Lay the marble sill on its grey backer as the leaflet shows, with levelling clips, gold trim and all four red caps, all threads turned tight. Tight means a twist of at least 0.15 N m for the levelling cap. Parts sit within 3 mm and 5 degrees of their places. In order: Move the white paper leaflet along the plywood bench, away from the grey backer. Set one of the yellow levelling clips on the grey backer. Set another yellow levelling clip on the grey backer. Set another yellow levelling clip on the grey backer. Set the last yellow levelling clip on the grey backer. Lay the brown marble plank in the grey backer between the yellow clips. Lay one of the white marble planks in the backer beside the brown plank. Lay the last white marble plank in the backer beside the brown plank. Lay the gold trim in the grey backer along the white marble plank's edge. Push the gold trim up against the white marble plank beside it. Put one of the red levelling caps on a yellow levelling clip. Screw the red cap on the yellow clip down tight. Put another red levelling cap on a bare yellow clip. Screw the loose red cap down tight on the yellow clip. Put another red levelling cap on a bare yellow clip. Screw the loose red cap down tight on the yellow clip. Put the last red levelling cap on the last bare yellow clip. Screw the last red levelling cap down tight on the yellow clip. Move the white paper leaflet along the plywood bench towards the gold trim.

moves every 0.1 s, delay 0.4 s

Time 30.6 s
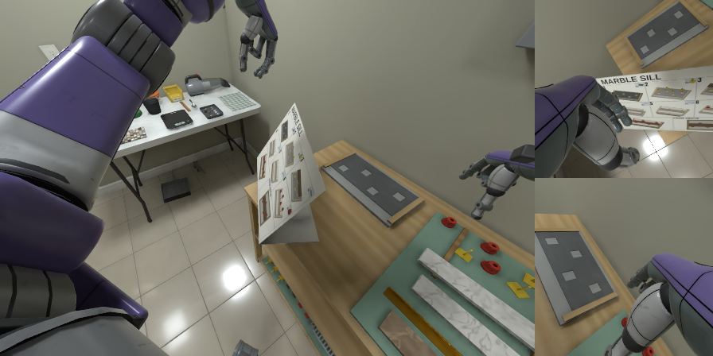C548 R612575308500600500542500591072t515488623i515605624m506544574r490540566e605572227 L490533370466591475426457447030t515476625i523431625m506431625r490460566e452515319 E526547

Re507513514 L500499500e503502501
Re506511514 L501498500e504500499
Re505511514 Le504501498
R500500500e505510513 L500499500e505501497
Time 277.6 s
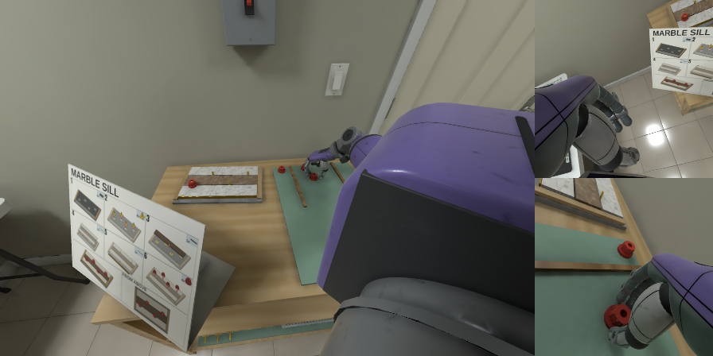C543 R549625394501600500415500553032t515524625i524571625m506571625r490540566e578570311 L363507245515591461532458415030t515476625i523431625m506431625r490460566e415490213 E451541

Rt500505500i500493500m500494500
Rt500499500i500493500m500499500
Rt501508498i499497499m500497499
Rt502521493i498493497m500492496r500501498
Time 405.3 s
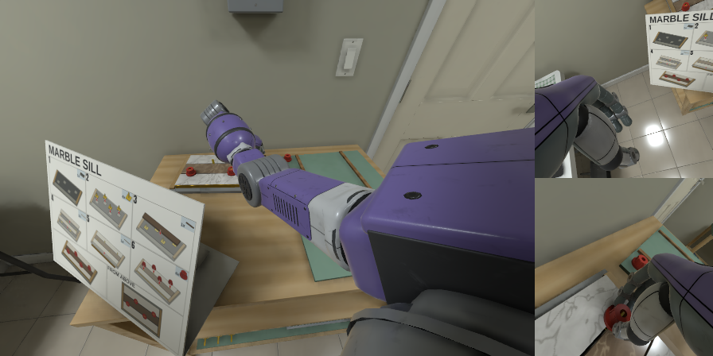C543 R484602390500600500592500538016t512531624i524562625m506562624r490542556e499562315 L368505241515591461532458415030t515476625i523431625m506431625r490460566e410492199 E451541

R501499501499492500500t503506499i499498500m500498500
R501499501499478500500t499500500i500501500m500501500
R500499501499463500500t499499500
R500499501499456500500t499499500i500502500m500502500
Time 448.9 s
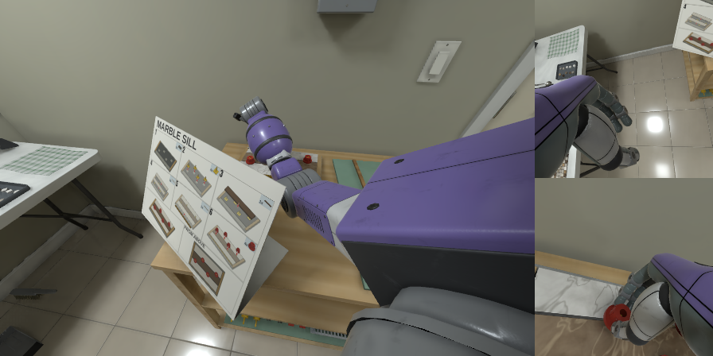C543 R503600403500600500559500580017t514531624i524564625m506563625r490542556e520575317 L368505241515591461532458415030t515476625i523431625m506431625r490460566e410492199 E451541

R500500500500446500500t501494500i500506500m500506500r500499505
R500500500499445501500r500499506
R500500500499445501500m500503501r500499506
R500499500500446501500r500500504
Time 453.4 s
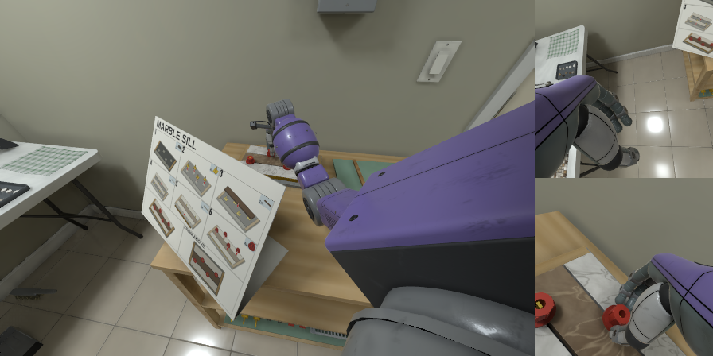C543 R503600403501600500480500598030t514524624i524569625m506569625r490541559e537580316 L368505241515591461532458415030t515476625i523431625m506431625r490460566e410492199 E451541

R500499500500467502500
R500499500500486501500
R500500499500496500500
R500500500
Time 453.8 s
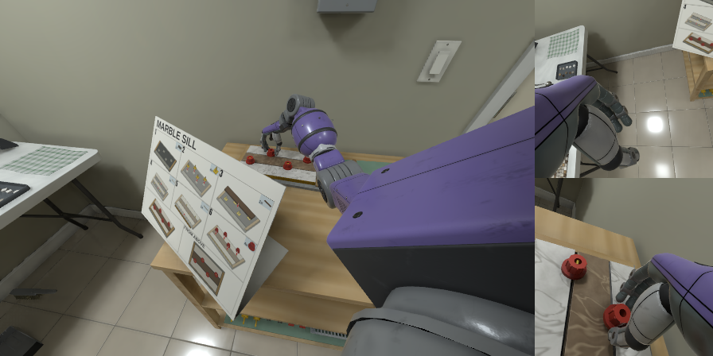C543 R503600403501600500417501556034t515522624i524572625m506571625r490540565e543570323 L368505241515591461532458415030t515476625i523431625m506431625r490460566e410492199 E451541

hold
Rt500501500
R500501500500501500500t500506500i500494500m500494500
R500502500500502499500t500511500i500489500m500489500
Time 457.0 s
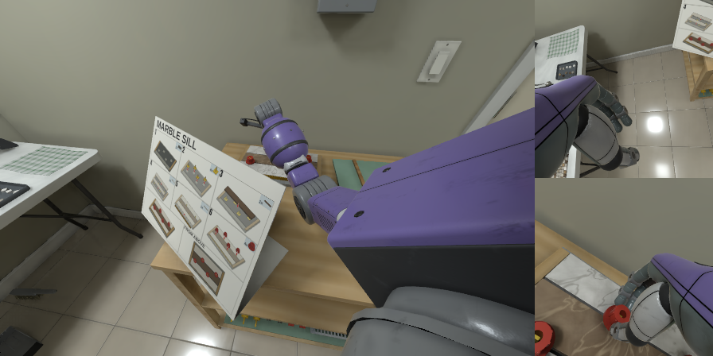C543 R502601403501600499521500598020t515528624i524565625m506564625r490542556e530579317 L368505241515591461532458415030t515476625i523431625m506431625r490460566e410492199 E451541

R500499501500450501500r500499506
R500499500500456501500
R500499500500465501500m500501501r500500502
R501499500500481501500
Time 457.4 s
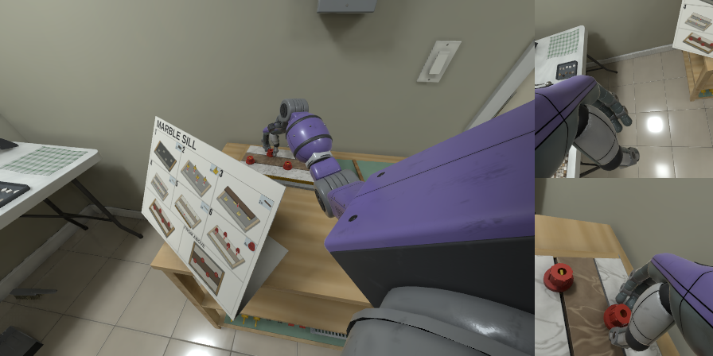C543 R503601403501600499437502577033t514522624i524570625m506571625r490541561e542576319 L368505241515591461532458415030t515476625i523431625m506431625r490460566e410492199 E451541

hold
hold
hold
R500501500500501500500t500505500i500495500m500495500
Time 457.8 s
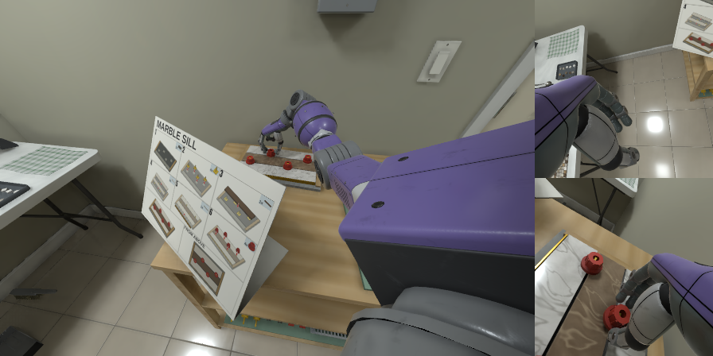C543 R503600403501600500405501530035t515521624i524571626m507572625r490540566e541562327 L368505241515591461532458415030t515476625i523431625m506431625r490460566e410492199 E451541

R500501499500503501500t500511500i500489500m500489500
R500500499500505501500t500503499i500498499m500498499
R500500499500507500500t501508498i499496498m500496498r500500499
R500501500500511500500t500503500i500496500m500499499r499500500
R500501500500518500500t500502501i500497501m500501501r500500501
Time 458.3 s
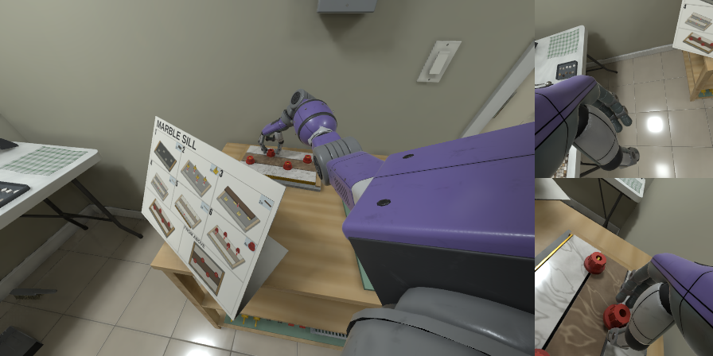C543 R503601403501600500404501528035t515521624i524571626m507572626r490540566e540560328 L368505241515591461532458415030t515476625i523431625m506431625r490460566e410492199 E451541

R500501500500532500500t500499500i500502500m500501500r500500501e506529484
R500502500500544499500t501505498i499500499m500498499r500500498
R499501500500547500500t502511496i499497498m499494498r500500497
R499501500500546500500r500500497
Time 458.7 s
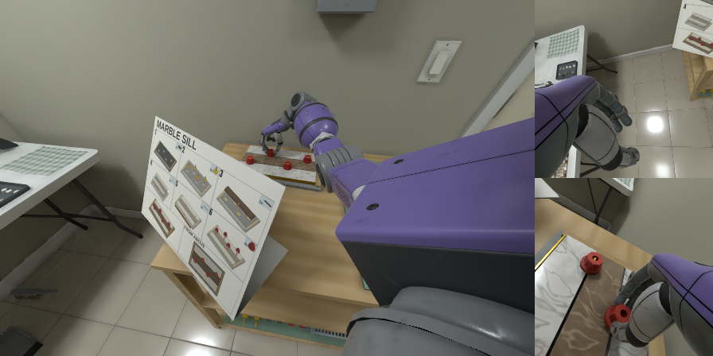C543 R503601403500600500408500539020t515530624i524564625m507565624r490540565e542564326 L368505241515591461532458415030t515476625i523431625m506431625r490460566e410492199 E451541

R500501501500546500500t501511497i499494498m500494498r500500497
R500500501500545500500m500495499r500500497
R500500501500546500500r500500497
R500500501500545499500t501511497r500500497
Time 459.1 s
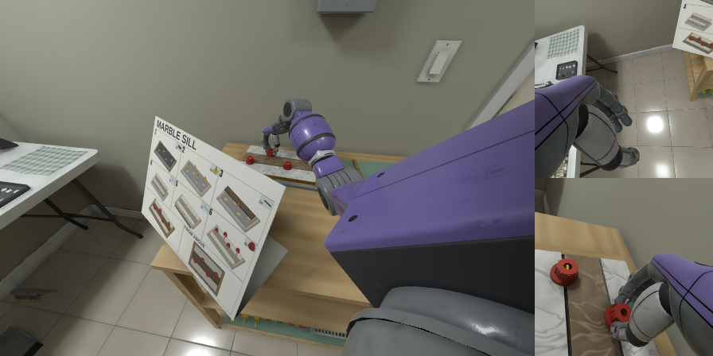C543 R503601403500600500443500582019t515531623i524565625m506565624r490540564e543576319 L368505241515591461532458415030t515476625i523431625m506431625r490460566e410492199 E451541

R500500500500545499500t501512497r500501497
R500500500500542499500
R500500500500527499500
Rm500495498r500501498
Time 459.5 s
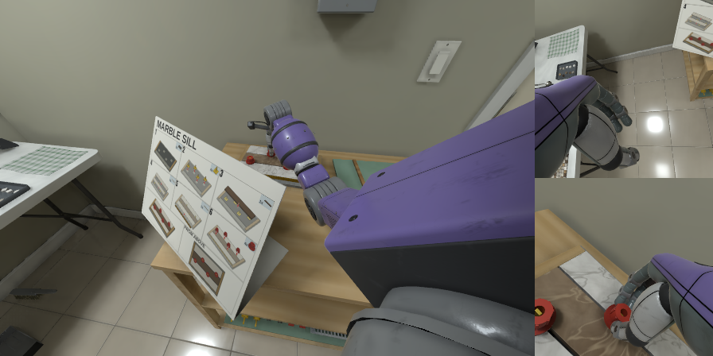C543 R503601403499600500508500600018t515531623i524564625m506563624r490540561e535580316 L368505241515591461532458415030t515476625i523431625m506431625r490460566e410492199 E451541

R501500501500501500500t502512497
Rm500494498
Rt501510498i500496500m500496499r500501499
R501499500500498500500t500503499i500499500m500499500r500500501
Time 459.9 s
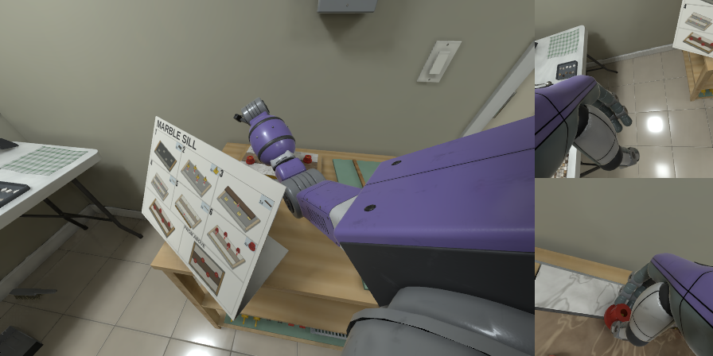C543 R503601403500600500559500581017t514531624i523563624m506563625r490541558e522575318 L368505241515591461532458415030t515476625i523431625m506431625r490460566e410492199 E451541

R501498500500494500500t500500499i500501500m500501500
R500498500500482501500t500499500i500502500m500501500
R500498500500468501500t500499500i500502500m500502500
R501499500500456500500t500498500i500503500m500503500
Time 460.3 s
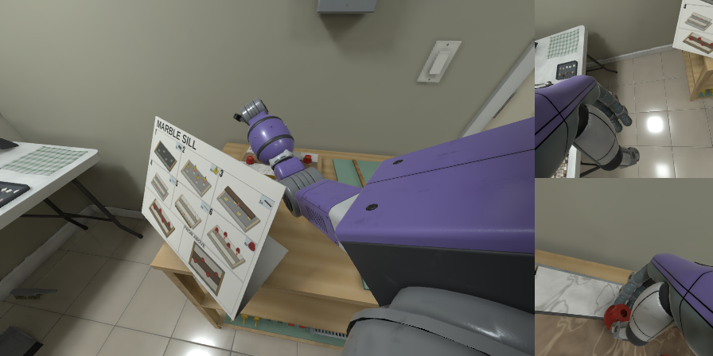C543 R503601403500600500560500580018t514530624i524563625m506563625r490543556e522574318 L368505241515591461532458415030t515476625i523431625m506431625r490460566e410492199 E451541

R500500500500449500500t500495500i500506500m500506500r500499501
R499500500500447500500t500494500r500498505
R500500500500445501500m500504500r500499505
R500500500500445501500t501498500i500502500r500499506
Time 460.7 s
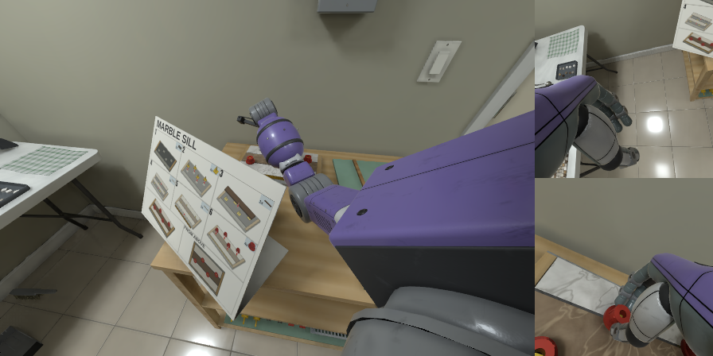C543 R503600403500600500529500596022t514528624i524565625m506565625r490542557e527578317 L368505241515591461532458415030t515476625i523431625m506431625r490460566e410492199 E451541

R500500500500445501500r500500504
R500499500500449501500r500500503
R500500500500453501500e487462523
R500499500500466501500r500500501
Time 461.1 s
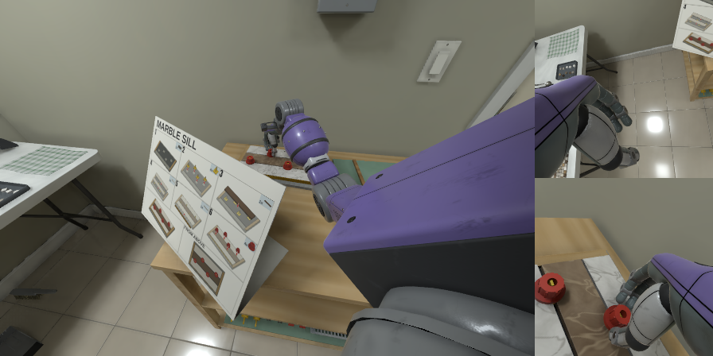C543 R503601403501600500453501588033t514523624i524570625m506571625r490541562e541578318 L368505241515591461532458415030t515476625i523431625m506431625r490460566e410492199 E451541

R499499499500485501500
hold
hold
R501501501500501500500m500499500
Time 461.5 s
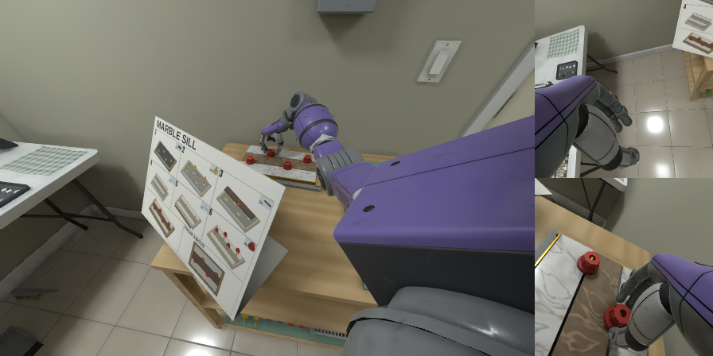C543 R503601403500600500406500535034t515522624i524571625m506571625r490540565e542565326 L368505241515591461532458415030t515476625i523431625m506431625r490460566e410492199 E451541

R501502502500502499500t500506500i500495500m500494500
R501502501500505499500t500511500i500490500m500489500
R500501500500507500500i500490500m500493500
R500501500500511500500t500503499i500499500m500499499
R500501500500518500500t501507498i499499499m500497498r500500498
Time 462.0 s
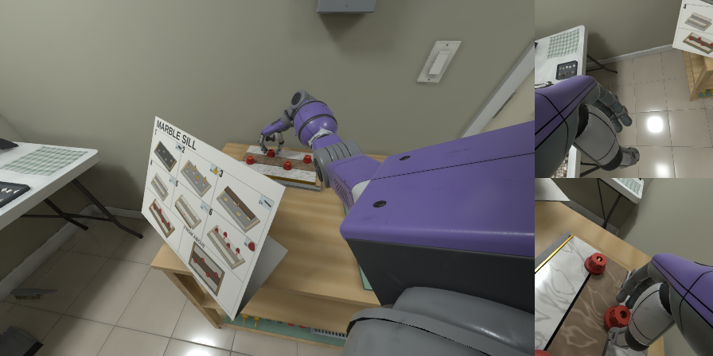C543 R503601403499600500404499529034t515522624i524571625m506571625r490540566e540561328 L368505241515591461532458415030t515476625i523431625m506431625r490460566e410492199 E451541

R500501500500532500500t502512496i499496498m500494497r500500497e506530483
R500501500500545500500
R499501500500553500500t502511497i499494499m499495499r500500497
R499501500500558500500r500500497
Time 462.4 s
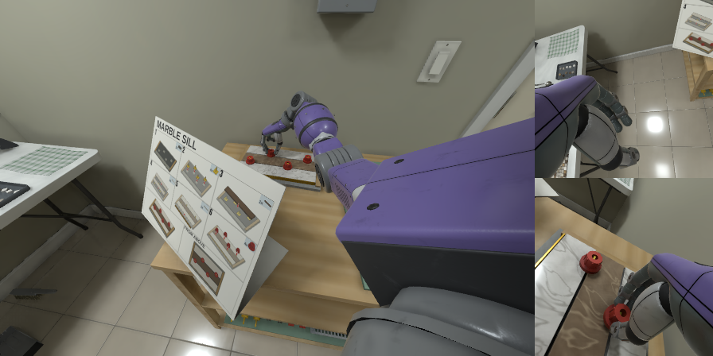C543 R503601403500600500408500539019t515530624i524564625m506564625r490540566e542565326 L368505241515591461532458415030t515476625i523431625m506431625r490460566e410492199 E451541

R499501501500559500500t501511497e470513491
R499501501500561500500t501512497i499493498m500495498r500501497
R499501501500561499500
R500501501500557499500
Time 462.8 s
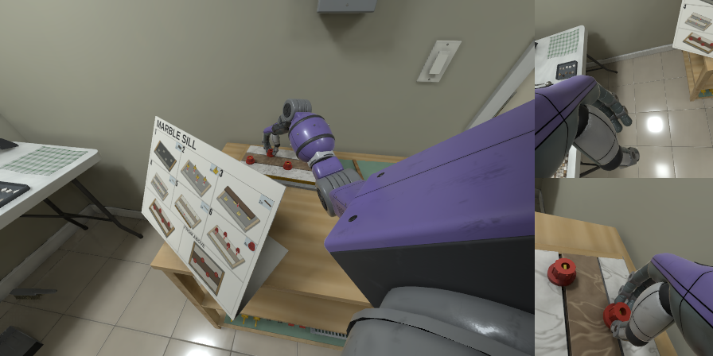C543 R503601403500600500447501585017t515531623i524565625m506562624r490540563e543577319 L368505241515591461532458415030t515476625i523431625m506431625r490460566e410492199 E451541

R500500501501535499500t502514496i499495498m500497499r500501497
hold
R500500501500502499500
hold
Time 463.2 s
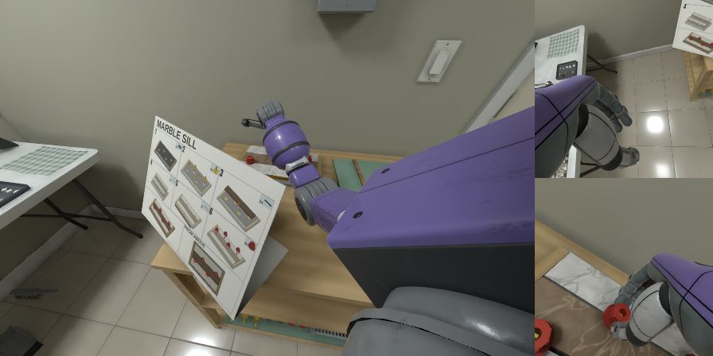C543 R503601403499600500532501595017t515530624i523563625m506561624r490541559e528579317 L368505241515591461532458415030t515476625i523431625m506431625r490460566e410492199 E451541

hold
R501499501499498500500t502510497i500497499m500497499r500501500
R501497501498494500500t501503500i500499500m500499500r500501500
R500497502498481499500t500499500i500501500m500501500r500499500
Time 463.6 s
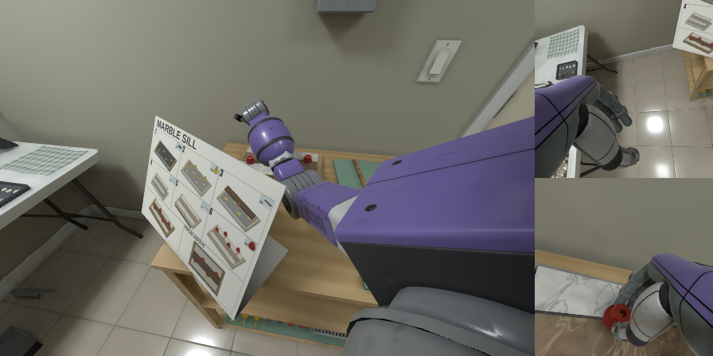C543 R503601403500600501560499580017t514530624i523563624m506561624r490542556e521575318 L368505241515591461532458415030t515476625i523431625m506431625r490460566e410492199 E451541

R500498501499468500500t499499500m500501500r500499500
R501499500500457501500t500499500i500502500m500502500
R501500500499448500500t500498500i500503500m500503500
R500500500499445500500t500494500i500506500m500507500r500500502
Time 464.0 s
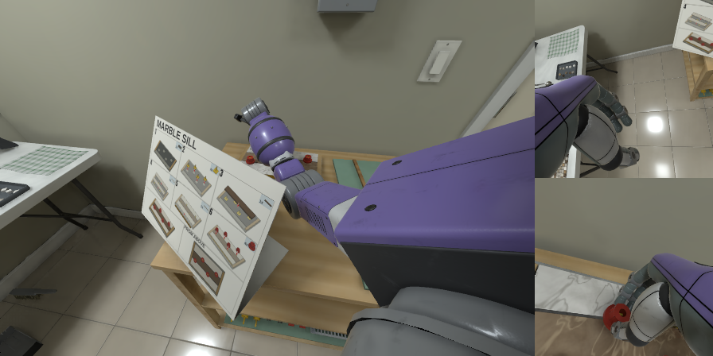C543 R503601403500600500558500581017t514530624i523563624m506562624r490543556e522575318 L368505241515591461532458415030t515476625i523431625m506431625r490460566e410492199 E451541

R500500500499445501500t500494500i500506501m500507501r500499505
R500500500500445501500t501496500r500499505
R500500501500446502500m500503500r500499506
R500499501499451502500r500499505
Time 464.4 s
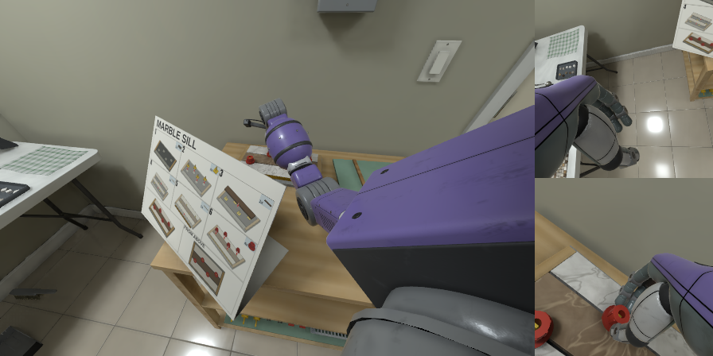C543 R503600403501600499501501600022t514527624i523565625m506564625r490542556e533580316 L368505241515591461532458415030t515476625i523431625m506431625r490460566e410492199 E451541

R500499500499456501500
R500499500500466501500r500500502
R500499500500482501500r500500501
Rr500500501
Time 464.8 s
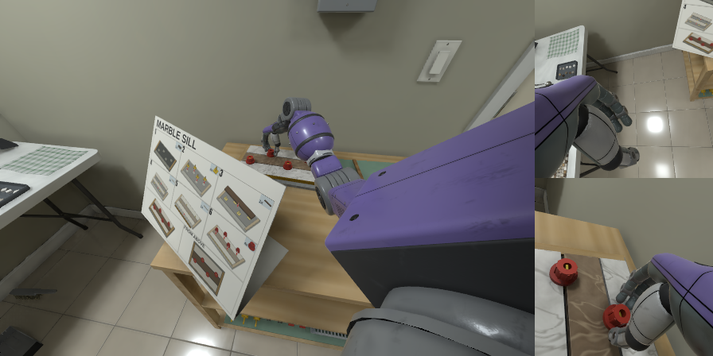C543 R503601403501600500429501571034t515522624i523571625m506571625r490541562e543573321 L368505241515591461532458415030t515476625i523431625m506431625r490460566e410492199 E451541

R500500499500499500500
hold
hold
R500501500500501501500t500504500i500495500m500496500
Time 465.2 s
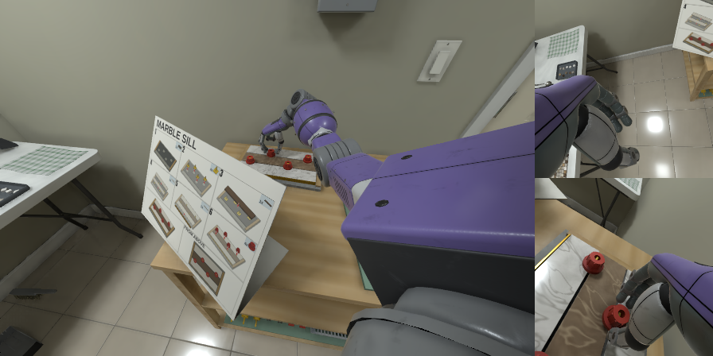C543 R503600403501600500404501529035t515522624i523571626m506572625r490540565e540560328 L368505241515591461532458415030t515476625i523431625m506431625r490460566e410492199 E451541

R500502499500503501500t500510500i500490500m500491500
R500502499500505500500t500502500i500499500m501500500
R500501500500507500500t501507499i500497499m500498499r500500499
R500500500500511500500t500502500i500499500m500497500r500500501
